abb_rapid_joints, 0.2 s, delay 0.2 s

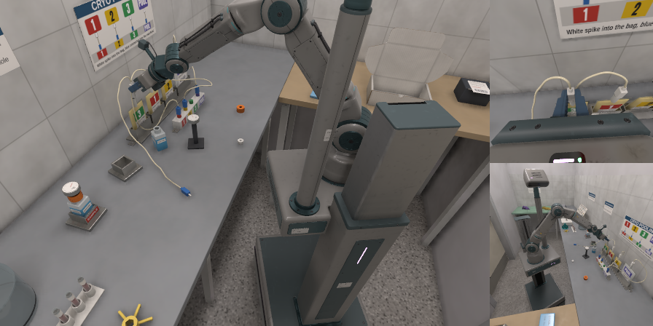R joints -67 33 0 93 -32 0 33, 349 666 200, 32 74 -58, 92 -40 0, 13. Torso joints 515. Base. Camera -594 397 711, 72 -9 -69, -10 -99 3
MoveAbsJ [-66.6,33.0,-0.1,92.6,-32.3,0.2,32.6], vmax, fine, tool0;
g_MoveTo 12.7;
Set_torso [515.4];
Set_base [0.0,0.0,0.0];

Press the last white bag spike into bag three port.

MoveAbsJ [-66.6,34.4,0.1,90.9,-32.2,0.6,32.5], vmax, fine, tool0;
g_MoveTo 0.0;
